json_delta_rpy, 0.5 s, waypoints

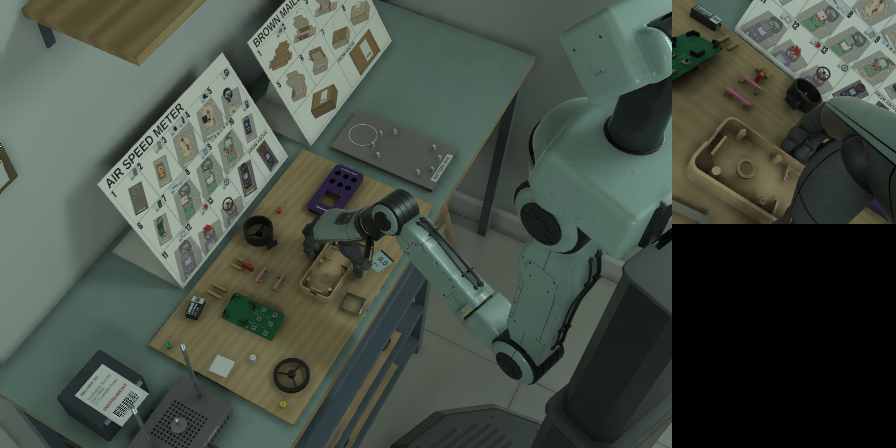R 503 89 810, 0 0 -100, 93 38 0, 94, tips 20 -1 149, 27 113 150, 5 112 150, -16 113 145. Base. Camera -284 667 2288, 47 -35 -81, -61 -79 -1

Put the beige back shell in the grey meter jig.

{"arm": {"position": {"x": 0.3, "y": 0.0, "z": -3.6}, "rotation": {"roll": 0.0, "pitch": -0.1, "yaw": 0.0}, "grip": 0.71, "thumb": {"thumb_x": 0.0, "thumb_y": 7.7, "thumb_z": 0.0}, "index": {"index_x": 0.0, "index_y": -6.7, "index_z": 0.0}, "middle": {"middle_x": 0.0, "middle_y": -7.7, "middle_z": -0.2}, "ring": {"ring_x": 0.0, "ring_y": -6.8, "ring_z": 0.0}}}
